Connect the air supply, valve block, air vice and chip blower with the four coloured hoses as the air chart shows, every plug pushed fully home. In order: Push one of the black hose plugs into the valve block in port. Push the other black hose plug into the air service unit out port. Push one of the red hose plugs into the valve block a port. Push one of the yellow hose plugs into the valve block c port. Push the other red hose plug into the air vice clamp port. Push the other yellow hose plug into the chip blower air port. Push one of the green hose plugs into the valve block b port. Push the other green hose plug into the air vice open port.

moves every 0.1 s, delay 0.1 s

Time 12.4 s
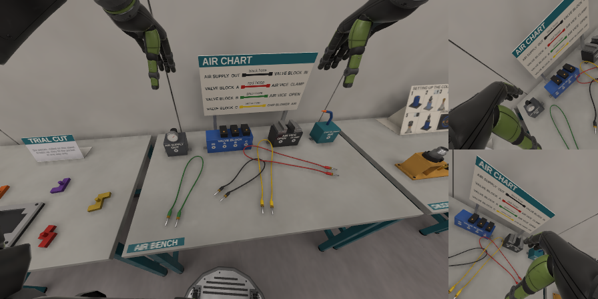C545 R565532343500600500505500600096t515488623i521606624m504606625r487607622l472604602e613523275 L463536350500600500495500400096t515512623i521394624m504394625r487393622l472396602e402524294

L500498498
hold
Lr500501500
Li501500500m501500500r500518501l500505503
Li502500500r500547490l503533506
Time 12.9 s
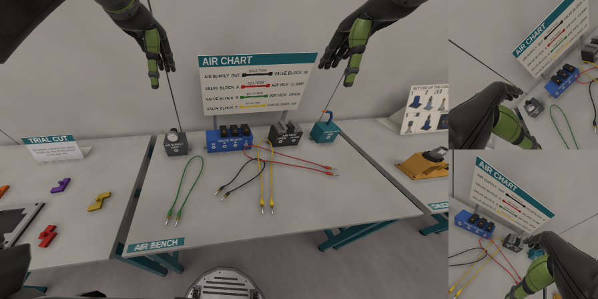C545 R565531343500600500505500600096t515488623i521606624m504606625r487607622l472604602e613523276 L463535350500600500495500400096t515512623i521394624m504394625r488397622l472396603e402524294

Lm502500500r502563461l507560489
Li502500500r503546449l507558460
Lr502520460l503531454
Ll501506468
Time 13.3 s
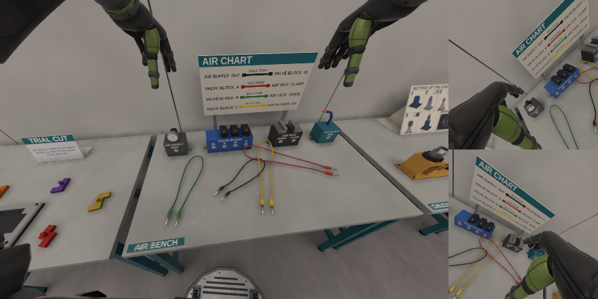C545 R565531343500600500505500600096t515488623i521606624m504606625r487607622l472604602e613523276 L463535350500600500495500400096t515512623i524395624m506394625r490460575l478462572e402524294

Ll500500491
Lr500500495l500500496
Rr500499500 Lr500499495
Ri501500500m501500500r500482501l500495503 Lr500500498
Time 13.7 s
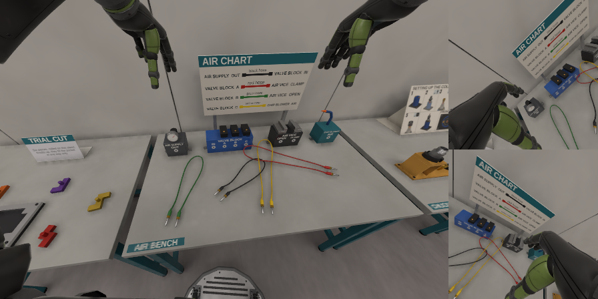C545 R565531343500600500505500600096t515488623i521606624m504606625r487606622l472604602e613523276 L463535350500600500495500400096t515512623i524395624m506394625r490460567l478461560e402524294

Ri502500500r501452490l503467506 Lr500500499
Rm502500500r502437461l507440489
Ri502500500r502455449l507442460
Rr502481459l502469454
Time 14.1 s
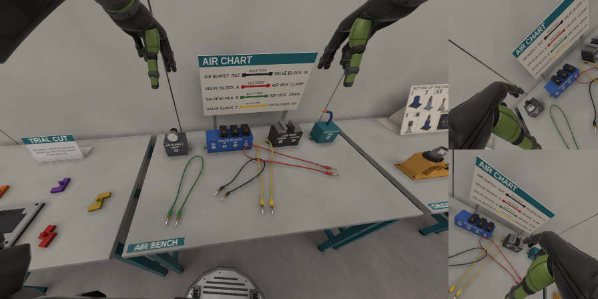C545 R565531343500600500505500600096t515488623i523605624m506606625r489542588l478545593e613523276 L463535350500600500495500400096t515512623i524395624m506394625r490460567l478461560e402524294

Rr501497482l501494468
Rr500499496l501501491
R499500498500501500500t500504501i500494501m500495500r500500495l501500496 L498501498t500496501i500506501m500505500
R492510496500507500500t500512501i500485501m500488500 L487514493500497500500t500488501i500515501m500512500
